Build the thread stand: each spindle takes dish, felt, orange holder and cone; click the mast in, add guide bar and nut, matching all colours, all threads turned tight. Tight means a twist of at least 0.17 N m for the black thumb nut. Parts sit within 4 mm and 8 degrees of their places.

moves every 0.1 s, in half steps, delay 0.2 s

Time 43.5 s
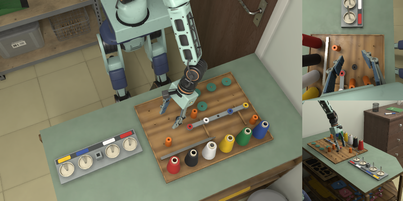C560 R515783391471594482438496578070e504648448

R594486553507488495500
R594494553505488494500
R591506550505490494500
R570528539505492494500
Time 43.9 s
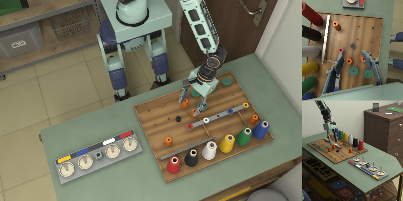C560 R536780403477596484431495572070e508647452

R550546526
R522544514501498498500
R507530504
R500514500
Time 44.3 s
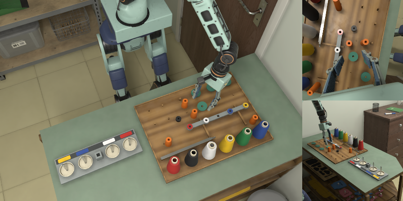C560 R550787411480597486427495569070e515651452

R498504499501500498500
hold
hold
hold
